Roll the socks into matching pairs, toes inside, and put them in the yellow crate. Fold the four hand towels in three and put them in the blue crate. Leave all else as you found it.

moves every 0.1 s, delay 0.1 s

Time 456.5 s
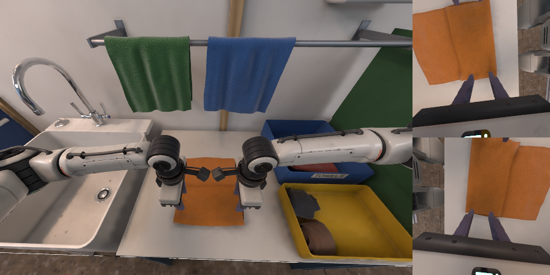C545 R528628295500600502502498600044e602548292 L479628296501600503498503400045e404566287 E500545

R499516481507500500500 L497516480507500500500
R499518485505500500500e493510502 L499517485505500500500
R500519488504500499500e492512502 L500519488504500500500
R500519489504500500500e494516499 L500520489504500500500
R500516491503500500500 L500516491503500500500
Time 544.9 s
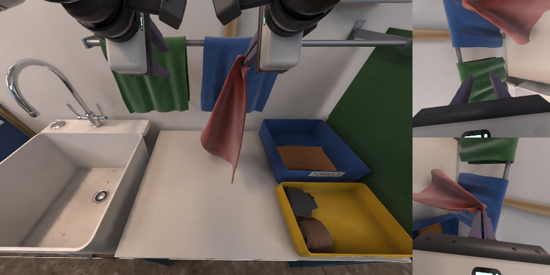C545 R527529347500556583500417556004e599489272 L474531348506556582500583444050e398513284 E500545

R497494497 L485505492498506496500
R496495497 L486506493498507496500
R496494497 L489512494497507495500
R496494497 L493519495497507493500
R496494497 L495524496497508493500
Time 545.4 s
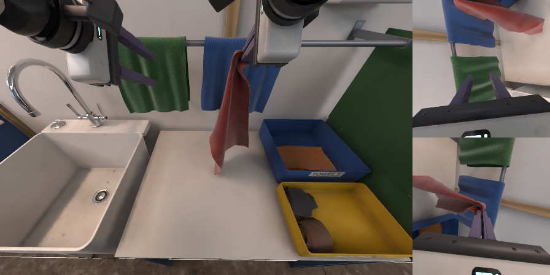C545 R525525345500556583499417556004e598487272 L465535343523558578500580440050e383521274 E500545

R496494497 L495523496496508493500
R496494497501500500500 L496523496496508493500
R496495497e496494496 L496523496497508494500
R496495497 L496524496497509494500
R497494497 L495523495496509493500
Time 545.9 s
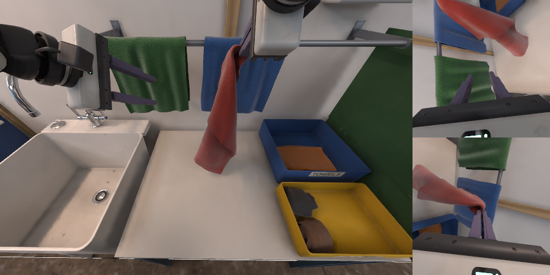C545 R522522344500555583499417555004e595485271 L463549341542559569501576435050e373533262 E500545

R497494497 L495523496496508493500
R496494497 L496523496497508493500
R496494497 L495523496497508493500
R496494497 L495521496497507494500
L497513498498504496500
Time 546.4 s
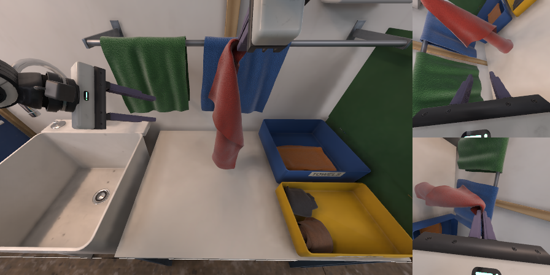C545 R520520342500556583500417556004e594483270 L461560339558556559500572431050e367539249 E500545

hold
hold
R500500500
hold
hold
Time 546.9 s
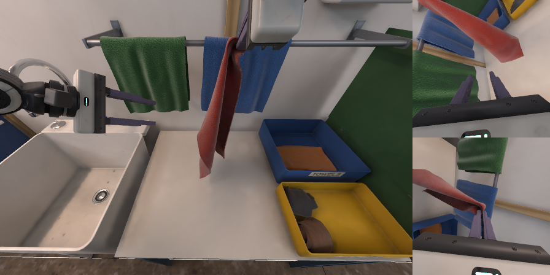C545 R520519342500555583499417555004e593483270 L460564338562555556500571430050e367540247 E500545

hold
hold
hold
hold
hold
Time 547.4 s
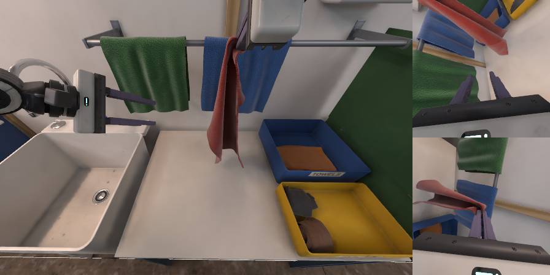C545 R520519342500555583499417555004e593483270 L460564338562555556500571430050e367540247 E500545

hold
hold
hold
hold
hold
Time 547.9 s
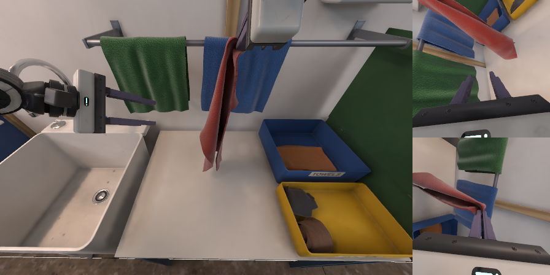C545 R520519342500555583499417555004e593483270 L460564338562555556500571430050e367540247 E500545

hold
hold
hold
hold
hold
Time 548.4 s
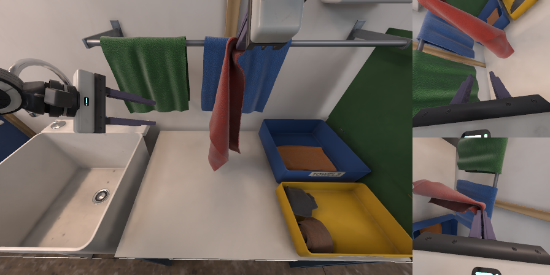C545 R520519342500555583499417555004e593483270 L460564338562555556500571430050e367540247 E500545

hold
hold
hold
hold
hold
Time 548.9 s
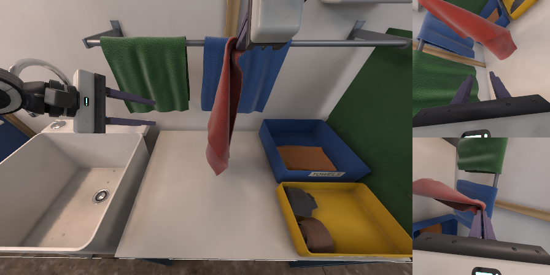C545 R520519342500555583499417555004e593483270 L460564338562555556500571430050e367540247 E500545

hold
hold
hold
hold
hold
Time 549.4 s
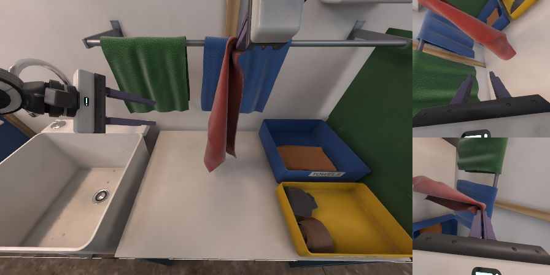C545 R520519342500555583499417555004e593483270 L460564338562555556500571430050e367540247 E500545

hold
hold
hold
hold
hold
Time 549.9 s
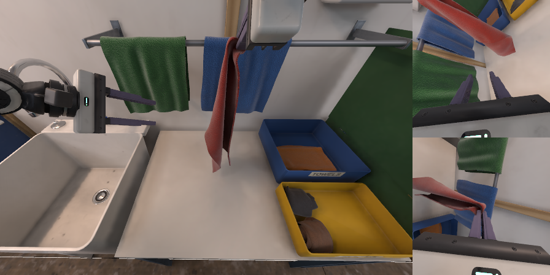C545 R520519342500555583499417555004e593483270 L460564338562555556500571430050e367540247 E500545

hold
hold
hold
hold
hold
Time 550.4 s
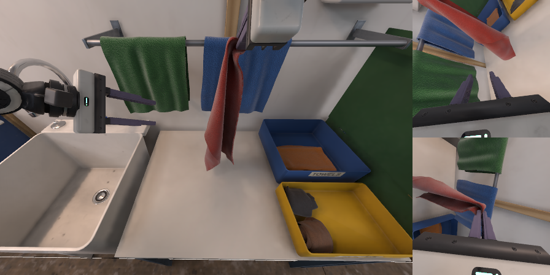C545 R520519342500555583499417555004e593483270 L460564338562555556500571430050e367540247 E500545

hold
hold
hold
hold
hold
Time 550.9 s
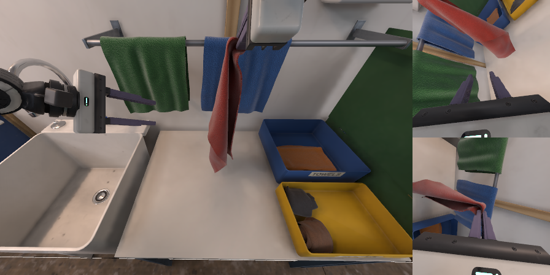C545 R520519342500555583499417555004e593483270 L460564338562555556500571430050e367540247 E500545

hold
hold
hold
hold
hold
